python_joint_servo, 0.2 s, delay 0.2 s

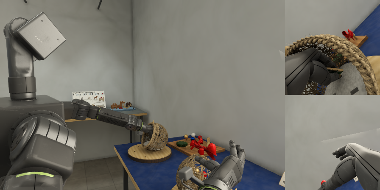R joints -34 56 26 124 37 13 99, 457 -324 270, 55 83 9, 74 -54 40, 81, tips 13 -10 103, 18 89 104, 3 90 105, -11 90 102, -24 88 86. L joints 84 42 -105 63 50 -13 44, 740 287 85, 42 -2 -91, -88 23 -41, 1, tips 13 -32 104, 19 -45 105, 5 -46 105, -8 -36 47, -18 -35 43. Torso joints 657. Base. Camera 21 -636 473, 55 83 -10, 83 -56 -2
right.servo_j([-0.585, 0.978, 0.461, 2.171, 0.639, 0.231, 1.725])
right.gripper.move(0.081)
right.move_thumb(0.013, -0.010, 0.103)
right.move_index(0.018, 0.089, 0.104)
right.move_middle(0.003, 0.090, 0.105)
right.move_ring(-0.011, 0.090, 0.102)
right.move_little(-0.024, 0.088, 0.086)
left.servo_j([1.459, 0.738, -1.832, 1.104, 0.872, -0.235, 0.760])
left.gripper.move(0.001)
left.move_thumb(0.013, -0.032, 0.104)
left.move_index(0.019, -0.045, 0.105)
left.move_middle(0.005, -0.046, 0.105)
left.move_ring(-0.008, -0.036, 0.047)
left.move_little(-0.018, -0.035, 0.043)
torso.move(0.657)
base.move(0.000, 0.000, 0.000)

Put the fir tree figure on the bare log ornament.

left.servo_j([1.544, 0.687, -1.990, 1.056, 1.109, -0.220, 0.634])
left.gripper.move(0.000)
left.move_thumb(0.015, -0.050, 0.097)
left.move_index(0.017, -0.034, 0.100)
left.move_middle(0.004, -0.037, 0.101)
left.move_ring(-0.008, -0.035, 0.047)
